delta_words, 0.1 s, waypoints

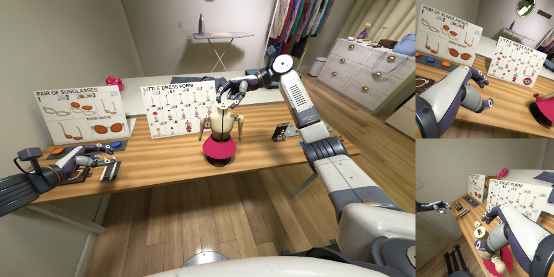R 70 286 473, -56 59 -58, -71 2 71, 51, tips 15 14 125, 24 80 126, 7 80 125, -10 40 66, -21 39 58. L -350 401 302, 69 57 45, 55 0 -84, 35, tips 15 -21 125, 23 -72 126, 6 -72 125, -10 -41 66, -21 -39 59. Base. Head -8 46. Camera 613, 0 72 70, 100 0 0

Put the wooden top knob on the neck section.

R right 17 up 35 away 18 open 1t500499500i500500500m500500500r500500500l500500502 L right 0 tipaway 0 open 1t500501500i500500500m500500500r500500500l499500499 B500499500 E502500
